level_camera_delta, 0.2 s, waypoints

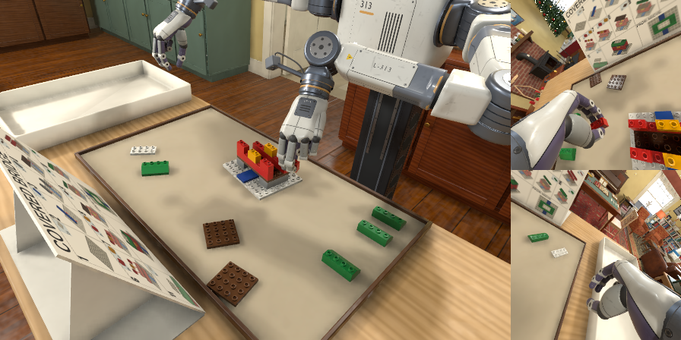R -223 338 968, 0 100 1, -86 0 -52, 17, tips 15 30 124, 24 63 125, 7 63 125, -10 40 66, -21 39 60. L 85 404 586, 0 100 -1, 41 0 91, 11, tips 15 -32 124, 24 -57 126, 6 -59 125, -10 -42 56, -22 -41 51. Base. Camera 519, 2 59 81, 100 -3 0

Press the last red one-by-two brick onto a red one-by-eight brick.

R500500500500500500501t500500500i500500500m500500500r500500499l499501499 L477496553501517500489t502483495i497509497m500507497r500501501l500500500 B500501500
